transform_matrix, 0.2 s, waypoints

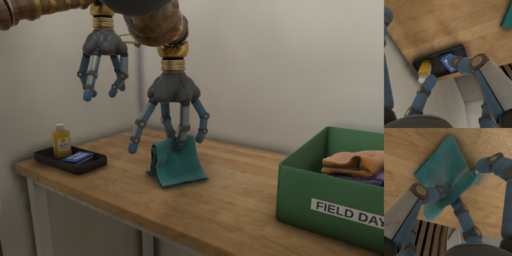R 487 -24 99, 0 -1 -100, -47 -88 1, 7, tips 0 -11 180, 73 0 179, 0 15 181, -116 0 177. L 509 232 208, 0 0 -100, 37 -93 0, 38, tips 0 12 179, 116 0 177, 0 -45 178, -129 0 171. Base. Camera -181 -481 339, 83 50 -25, 52 -86 0
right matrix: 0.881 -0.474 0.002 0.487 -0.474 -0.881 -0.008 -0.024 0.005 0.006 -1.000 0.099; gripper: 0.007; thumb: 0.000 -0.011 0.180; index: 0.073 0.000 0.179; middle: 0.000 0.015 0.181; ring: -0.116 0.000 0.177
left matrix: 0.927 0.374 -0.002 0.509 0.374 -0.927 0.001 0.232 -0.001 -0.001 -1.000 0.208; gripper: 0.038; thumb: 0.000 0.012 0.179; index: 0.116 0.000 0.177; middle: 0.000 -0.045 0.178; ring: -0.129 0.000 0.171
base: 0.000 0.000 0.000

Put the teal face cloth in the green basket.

right matrix: 0.881 -0.474 0.001 0.489 -0.474 -0.881 -0.008 -0.024 0.004 0.007 -1.000 0.115; gripper: 0.000; thumb: 0.000 -0.005 0.177; index: 0.072 0.000 0.179; middle: 0.000 0.007 0.177
left gripper: 0.037; index: 0.115 0.000 0.177
